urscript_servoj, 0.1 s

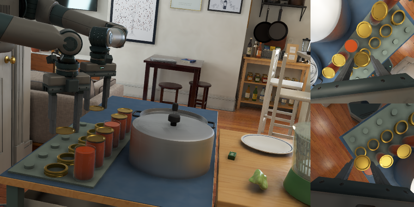R joints 88 32 -98 79 -89 81 -110, 704 -219 162, -1 1 -100, 39 92 0, 65. L joints 78 20 -82 91 79 -94 47, 621 47 161, -1 0 -100, -39 -92 0, 65. Torso joints 856. Base. Camera 1394 -1022 535, -43 87 -25, 88 46 10
servoj([1.5386, 0.5609, -1.7036, 1.3769, -1.5591, 1.4195, -1.9238]) # right
rq_move(125) # right
servoj([1.3527, 0.3445, -1.4319, 1.5959, 1.3726, -1.6413, 0.8283]) # left
rq_move(125) # left
set_torso([0.856])
set_base([0.000, 0.000, 0.0000])

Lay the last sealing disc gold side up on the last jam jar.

servoj([1.5425, 0.4236, -1.6840, 1.1014, -1.5379, 1.4434, -2.0627]) # right
rq_move(131) # right
servoj([1.3852, 0.3180, -1.4157, 1.4047, 1.3755, -1.6347, 0.6650]) # left
rq_move(131) # left
set_base([0.000, 0.000, 0.0003])
